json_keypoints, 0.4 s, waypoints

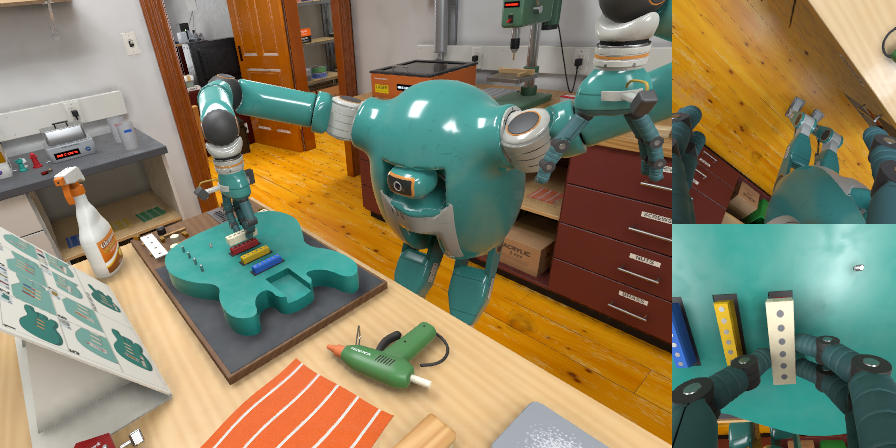R 472 -248 966, 0 -1 -100, -25 -97 1, 14, tips 0 -17 145, 12 15 147, -12 15 146. L 287 380 1134, 0 1 -100, 50 -87 -1, 126, tips 0 75 145, 12 -74 147, -12 -74 147. Base. Camera 959 438 1397, -67 -57 -48, -60 79 -11
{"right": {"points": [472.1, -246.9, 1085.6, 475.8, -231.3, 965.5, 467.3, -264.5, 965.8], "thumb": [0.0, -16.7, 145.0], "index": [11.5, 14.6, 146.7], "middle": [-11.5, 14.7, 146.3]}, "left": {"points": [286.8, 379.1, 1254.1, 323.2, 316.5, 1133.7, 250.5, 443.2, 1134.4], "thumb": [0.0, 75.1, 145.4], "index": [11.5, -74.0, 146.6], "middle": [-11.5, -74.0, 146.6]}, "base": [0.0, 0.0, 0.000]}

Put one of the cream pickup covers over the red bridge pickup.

{"right": {"points": [472.1, -247.2, 1082.9, 474.3, -238.2, 962.9, 469.1, -257.8, 963.0], "thumb": [0.0, -6.3, 141.3], "index": [11.5, 5.7, 143.7], "middle": [-11.5, 6.8, 143.4]}, "left": {"points": [286.7, 379.0, 1254.1, 323.2, 316.4, 1133.7, 250.4, 443.1, 1134.5]}}
